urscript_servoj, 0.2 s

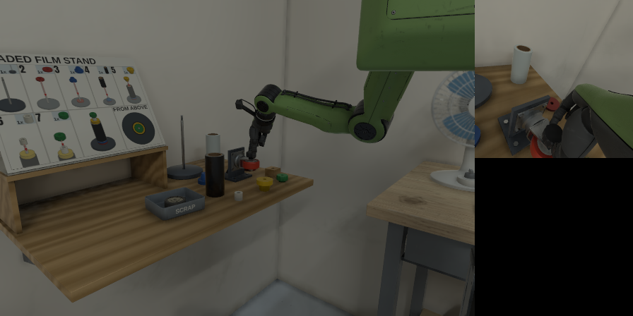R joints 12 30 92 -78 73, 537 -427 1002, 22 8 -97, 38 -92 1, 11, tips 2 30 121, 18 68 125, 6 45 63, -10 43 56. Torso joints 885. Base. Camera 36 536 1257, 48 -84 -25, -87 -50 0
servoj([0.2036, 0.5310, 1.6047, -1.3623, 1.2686])
rq_move(227)
set_thumb([0.002, 0.030, 0.121])
set_index([0.018, 0.068, 0.125])
set_middle([0.006, 0.045, 0.063])
set_ring([-0.010, 0.043, 0.056])
set_torso([0.885])
set_base([0.000, 0.000, 0.0000])

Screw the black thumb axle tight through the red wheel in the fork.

servoj([0.1831, 0.5374, 1.6198, -1.3525, 1.3582])
rq_move(255)
set_thumb([0.029, 0.069, 0.102])
set_index([0.023, 0.026, 0.105])
set_base([0.000, 0.000, -0.0009])
